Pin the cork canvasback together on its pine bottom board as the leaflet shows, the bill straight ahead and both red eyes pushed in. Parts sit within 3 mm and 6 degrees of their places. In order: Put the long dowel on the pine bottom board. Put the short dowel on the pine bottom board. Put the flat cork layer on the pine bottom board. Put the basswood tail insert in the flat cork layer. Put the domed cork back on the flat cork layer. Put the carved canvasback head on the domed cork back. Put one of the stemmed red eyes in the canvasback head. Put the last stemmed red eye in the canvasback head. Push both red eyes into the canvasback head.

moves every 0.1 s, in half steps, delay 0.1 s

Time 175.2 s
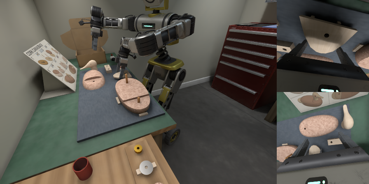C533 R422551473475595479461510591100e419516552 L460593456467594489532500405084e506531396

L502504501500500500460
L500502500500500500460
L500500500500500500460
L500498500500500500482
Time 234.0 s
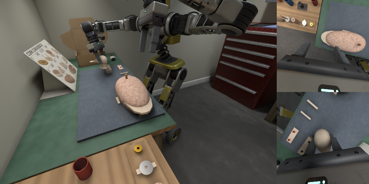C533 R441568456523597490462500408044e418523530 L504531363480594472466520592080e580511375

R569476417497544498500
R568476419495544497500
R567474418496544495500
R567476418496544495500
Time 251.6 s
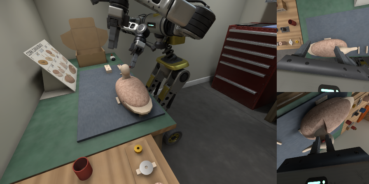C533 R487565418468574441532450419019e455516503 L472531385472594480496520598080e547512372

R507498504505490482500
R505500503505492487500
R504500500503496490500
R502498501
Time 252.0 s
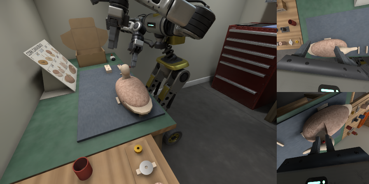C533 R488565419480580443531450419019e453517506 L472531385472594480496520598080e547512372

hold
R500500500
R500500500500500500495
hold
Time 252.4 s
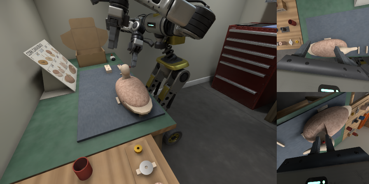C533 R488565419481580443531450419019e453517506 L472531385472594480496520598080e547512372

R500500500500500500496
hold
R500500500500500500497
hold
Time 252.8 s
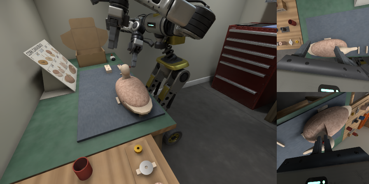C533 R488565419481580443531450419003e453517506 L472531385472594480496520598080e547512372

R500500500500500500497
R498500499
R495500497
R492500498
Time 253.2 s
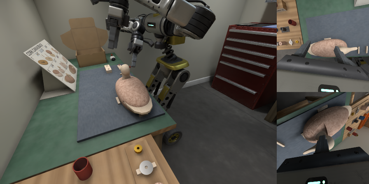C533 R488565419481580443531450419000e453517506 L472531385472594480496520598080e547512372

R492500498
R492500498
R493500496
R493500496
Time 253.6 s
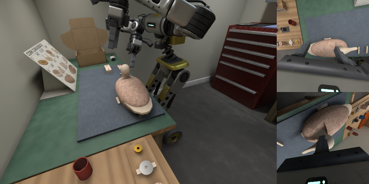C533 R486565418481580443530450419000e452517507 L472531385472594480496520598080e547512372

hold
R497500501
hold
hold
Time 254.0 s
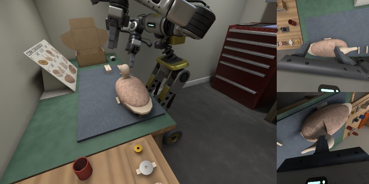C533 R485565418481580443530450419000e452517507 L472531385472594480496520598080e547512372

hold
R510498503
R520494509502500501540
R529488521502498501540
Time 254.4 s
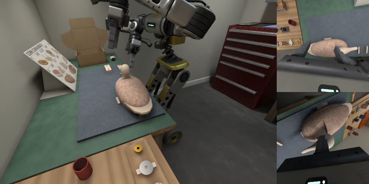C533 R487564419481580443530450419000e453517506 L472531385472594480496520598080e547512372

R531484535503496502540
R507478557509492505540
R484474574513488505536
R473472586515486506500
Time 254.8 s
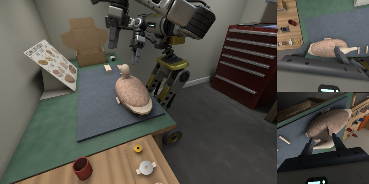C533 R490560429482582446536454418080e449512512 L472531385472594480496520598080e547512372

R467470592517486507500 L499500502500500500495
R466470593518486508500 L498506512502504501500
R466470593518486508500 L496512528503508502495
R466468593518486508500 L493524553509514505500
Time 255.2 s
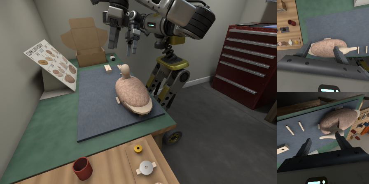C533 R483554449482587454547467418080e443506529 L471532387471594482498519598070e547512372

R465468595518484508500 L489534576512520507495
R465470595517484507500 L488540592514524508500
R465470595517486507500 L486544602516528509495
R466468593518486508500 L487544605517528510500
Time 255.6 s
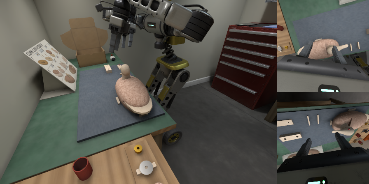C533 R475547469481591463558480421080e441502549 L468539404464593495513510599060e545516372

R464468592518486508500 L488544603518528508495
R463468594518486508500 L488544603518528508500e474514506
R465468595518484508500 L488544603517528510495
R465468595518484508500 L488542603516528512500
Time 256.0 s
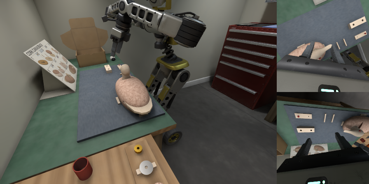C533 R467540490479594473567494426080e444502569 L465549428459590515534499594050e539520373

R466468593517486507500 L488544603516528512495
R468470585517488507500 L488544603515526513500
R472474574515488506500 L488542603515526515495
R480482553511492504500 L486542602515524518500
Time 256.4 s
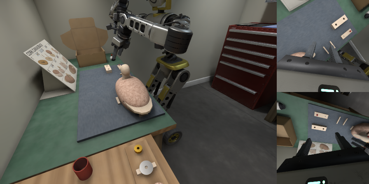C533 R460533509476595482575506434080e450504585 L462559451456583534553493585040e529528376

R486490533506496501500 L486542602515524518495e452542528
R494494515503498502500 L487542601515524518500
L487542601516522520495
R500500500 L487542601516522520500
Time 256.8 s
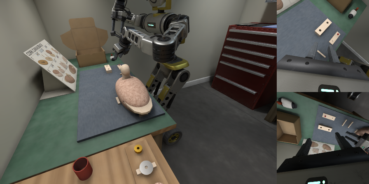C533 R458531515475595485577510437080e452504588 L459568474454572552569492572030e518539383

L487542601514522519496
L487542601514522519500e463558553
L488542599514522519500e470554554
L490544584513520519500e479550550
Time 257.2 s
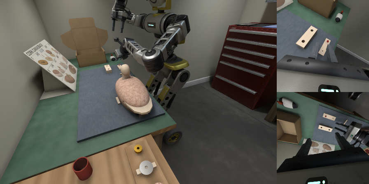C533 R458531515474595485576511436080e452504588 L457576493454560565579495560026e512549392

L492546564510516515500
L494542536
L498532512501502503500
L500518500
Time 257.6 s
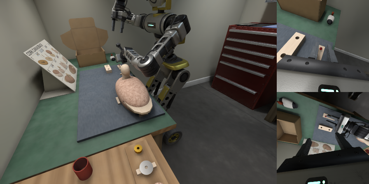C533 R458531515474596485576511436080e452504588 L455586508457550575586499550026e509559401

hold
L498502499
hold
hold
L497504501
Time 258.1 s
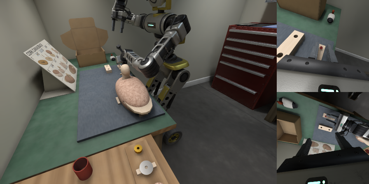C533 R458531515474595485576511436080e452504588 L455588508456550575586500550026e509560402

L494510503
L492516509
L492518509
L493516508
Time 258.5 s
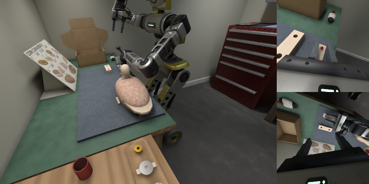C533 R458531515474595485576511436080e452504588 L454590510457550575586500550026e508561403

L495512504
L498506503
hold
hold
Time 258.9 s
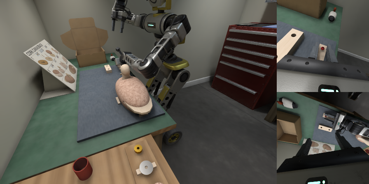C533 R458531515474595485576511436080e452504588 L453592511457550575586500550026e508562405

L500500500500500500495
hold
L500500500500500500495
hold
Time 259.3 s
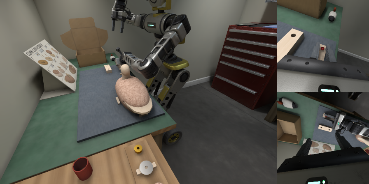C533 R458531515474595485576511436080e452504588 L453592511457550575586500550016e508562405

L500500500500500500495
hold
L500500500500500500497
hold
L500500500500500500497
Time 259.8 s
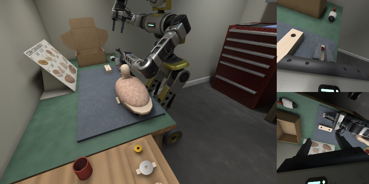C533 R458531515474595485576511436080e452504588 L453592511457550575586500550011e508562405

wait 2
L500488500
L500476500
L500462496500498496500e489476491
L502450488501498489500e484460484
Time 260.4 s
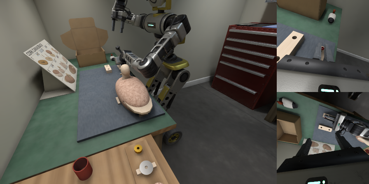C533 R458531515474595485576511436080e452504588 L453587510457551575586498551011e507559404

L503434470504496477500
L505428450504492463500
L509430431504490456500
L509438418502488455500
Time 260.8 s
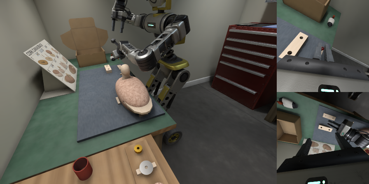C533 R458531515474595485576510436080e452504588 L454572500466558574580476555011e506545395

L509450406502488455500
L510460400502488455500
L512466397501488457500
L510468396500488459500
